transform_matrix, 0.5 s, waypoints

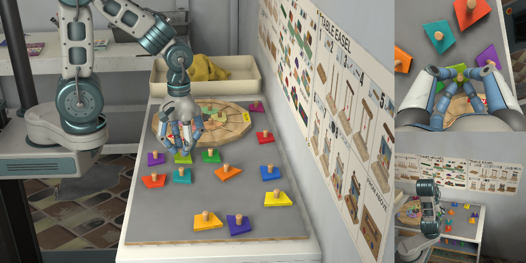R 422 -50 47, 0 0 -100, -39 92 0, 26, tips 0 -22 157, 22 0 157, 0 23 157, -23 0 157. Base. Camera 490 -1137 655, -2 89 -46, 100 1 -3
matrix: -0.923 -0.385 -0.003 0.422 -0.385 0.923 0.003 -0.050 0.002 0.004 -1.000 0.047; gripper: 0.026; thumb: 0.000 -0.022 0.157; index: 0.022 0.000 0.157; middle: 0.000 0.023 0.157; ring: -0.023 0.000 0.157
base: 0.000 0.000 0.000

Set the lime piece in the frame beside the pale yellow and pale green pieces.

matrix: -0.923 -0.385 -0.001 0.422 -0.385 0.923 0.004 -0.051 0.000 0.004 -1.000 0.038; gripper: 0.000; thumb: 0.000 -0.013 0.157; index: 0.013 0.000 0.157; middle: 0.000 0.013 0.158; ring: -0.013 0.000 0.157
